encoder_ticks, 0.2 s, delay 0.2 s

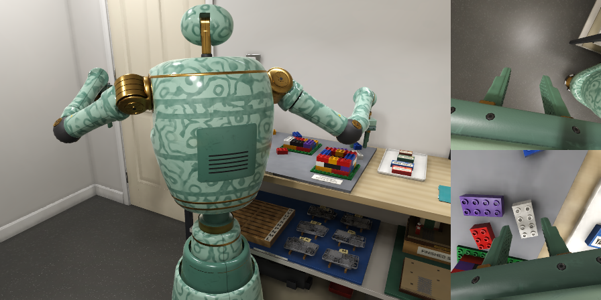R joints -27 48 67 88 107 -138 30, 162 -696 68, 0 0 -100, -34 -94 -1, 45. L joints 51 48 -23 106 111 -140 40, 519 356 167, 26 0 -97, -65 -74 -17, 45. Torso joints 308. Base. Camera -1022 275 571, 90 -27 -35, -29 -96 -1
1744,2590,2806,3049,3262,476,2386,45,2627,2596,1791,3250,3307,453,2509,45,308,0,0,2048

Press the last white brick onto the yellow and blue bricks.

1753,2581,2799,3048,3240,484,2374,45,2627,2596,1791,3250,3307,453,2509,45,308,0,0,2048
